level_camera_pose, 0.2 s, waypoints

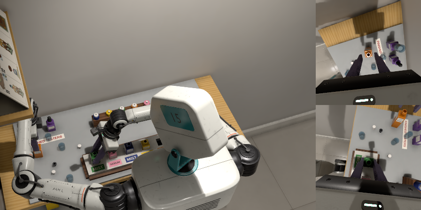R -157 1661 949, -39 91 -14, -35 0 94, 33. L -402 1616 981, 0 100 0, -21 0 98, 47. Base. Camera 1728, 5 80 60, 100 -7 0
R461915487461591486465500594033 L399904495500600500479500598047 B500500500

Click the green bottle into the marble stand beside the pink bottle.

R461915487461591486465500594043
